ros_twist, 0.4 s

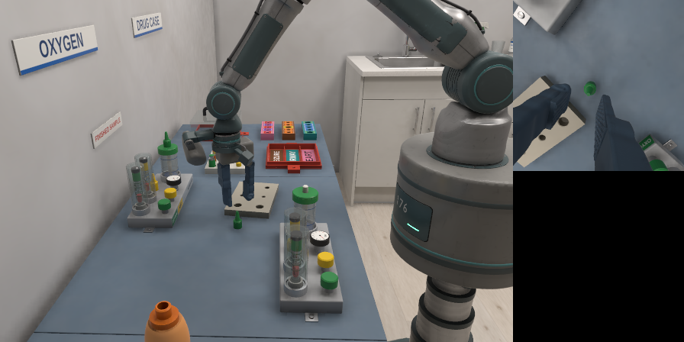R 571 -138 82, -1 0 -100, 99 16 -1, 37. Base. Camera 722 763 549, -22 -89 -40, -97 24 -2

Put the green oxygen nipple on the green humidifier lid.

twist: {linear: {x: 0.000, y: -0.002, z: -0.018}, angular: {x: 0.00, y: 0.00, z: 0.00}}
gripper: {position: 0.037}
cmd_vel: {linear: {x: 0.000, y: 0.000}, angular: {z: 0.000}}
